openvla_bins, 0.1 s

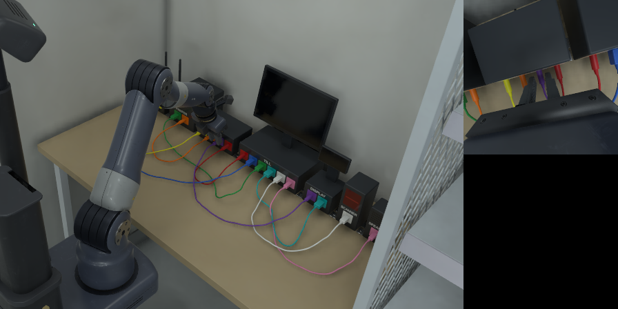R -53 -51 1877, 18 57 80, 74 45 -49, 21. Base. Camera 1969, 8 -79 -61

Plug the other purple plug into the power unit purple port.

122 124 114 128 128 128 49 128 128 128
